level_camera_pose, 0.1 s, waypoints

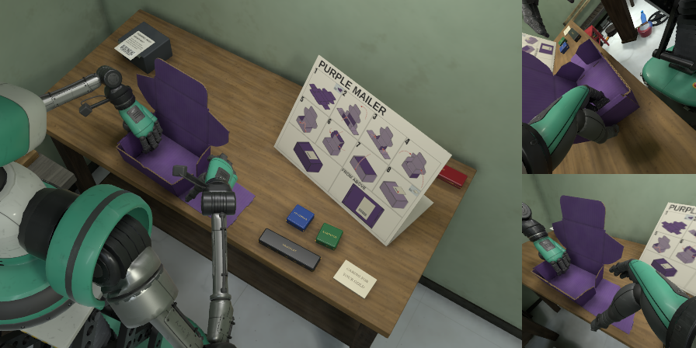R -148 1155 735, -48 83 29, 44 -6 90, 96, tips 15 -12 123, 21 106 124, 4 106 126, -12 106 121, -28 104 102. L -342 1283 932, -9 99 8, -75 -12 65, 29, tips 15 -25 125, 21 -71 125, 4 -68 125, -13 -69 122, -28 -70 109. Base. Camera 2103, 0 84 54, 100 0 0
R463789434452583529544494590096t500500500i500500500m500500500r500500500l500500500 L414821483491599508425488565029t500500500i500500500m500500500r500500500l500500500 B500500500

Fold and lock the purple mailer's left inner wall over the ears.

R467792437443574535549497587096 L414822483490599509425486565030t500501500i500496501m500502499 B500501500
